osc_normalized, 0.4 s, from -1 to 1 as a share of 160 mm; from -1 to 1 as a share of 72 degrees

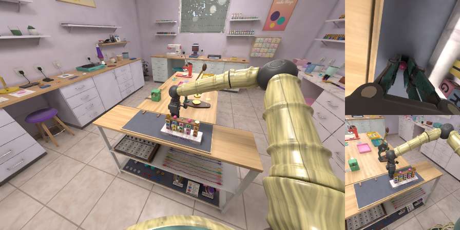R 803 -180 34, -1 0 -100, -83 55 1, 18. Base. Head -12 36. Camera 136 -19 579, 79 -17 -59, -21 -98 0

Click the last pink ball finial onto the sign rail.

[-0.032, 0.001, 0.360, 0.000, 0.000, 0.000, 1.00, 0.000, 0.000, 0.000, 0.000, 0.000]
